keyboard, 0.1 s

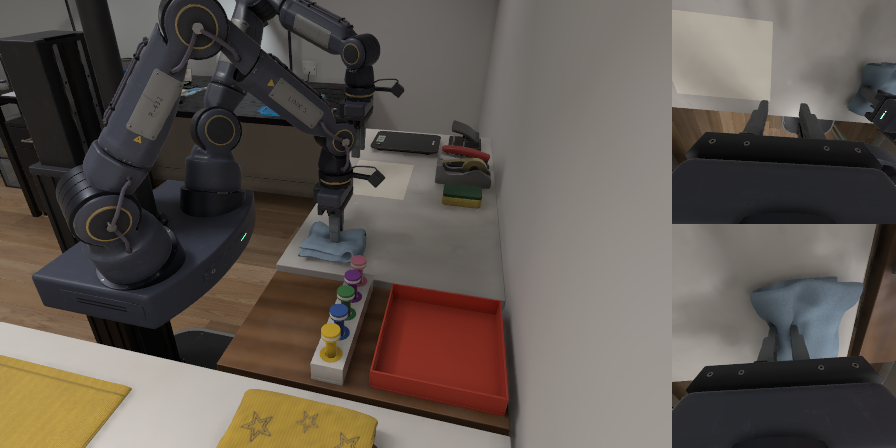R -1 506 817, 1 100 -1, -28 0 -96, 17. L 52 386 1020, 0 100 0, -26 0 -97, 44. Base. Camera 529, 0 51 86, 100 1 0

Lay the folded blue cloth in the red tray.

R> d1 r6 x8
